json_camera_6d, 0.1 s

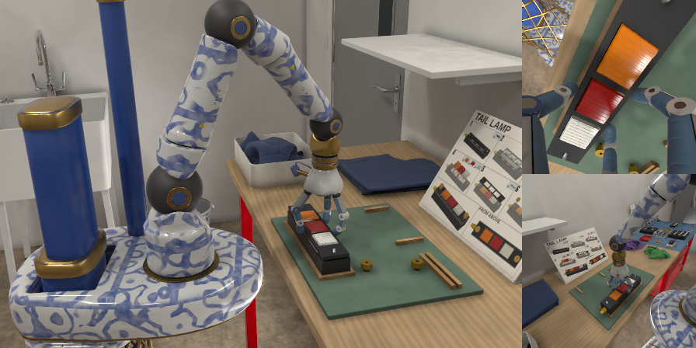R 145 121 1355, 0 93 36, 97 -9 22, 73, tips 0 -53 147, 34 22 145, -34 22 146. Base. Camera 676, -3 -93 -36
{"arm": {"position": [0.145, 0.121, 1.355], "rotation": [-0.238, -0.345, 0.908, 0.971, -0.087, 0.221], "gripper": 0.073, "thumb": [0.000, -0.053, 0.147], "index": [0.034, 0.022, 0.145], "middle": [-0.034, 0.022, 0.146]}, "base": [0.000, 0.000, 0.000]}

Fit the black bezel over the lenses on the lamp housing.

{"arm": {"position": [0.145, 0.110, 1.351], "rotation": [-0.238, -0.346, 0.908, 0.971, -0.087, 0.221], "gripper": 0.082, "thumb": [0.000, -0.058, 0.147], "index": [0.041, 0.025, 0.146], "middle": [-0.041, 0.025, 0.146]}, "base": [0.000, 0.000, 0.000]}
